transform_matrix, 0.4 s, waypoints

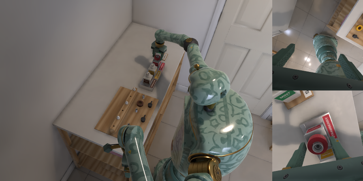R 295 -749 124, 1 0 -100, -90 44 -1, 59. L 350 218 409, 0 0 -100, 0 -100 0, 110. Base. Camera 300 563 1292, 7 -63 -77, -99 -15 3
right matrix: -0.439 -0.899 0.008 0.295 -0.899 0.439 0.004 -0.749 -0.007 -0.006 -1.000 0.124; gripper: 0.059
left matrix: 1.000 0.001 -0.001 0.350 0.001 -1.000 -0.001 0.218 -0.001 0.001 -1.000 0.409; gripper: 0.110
base: 0.000 0.000 0.000

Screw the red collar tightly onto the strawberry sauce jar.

right matrix: 0.431 -0.902 0.005 0.295 -0.903 -0.431 0.000 -0.748 0.002 -0.005 -1.000 0.124
left matrix: 1.000 0.001 -0.002 0.350 0.001 -1.000 -0.001 0.218 -0.002 0.001 -1.000 0.408
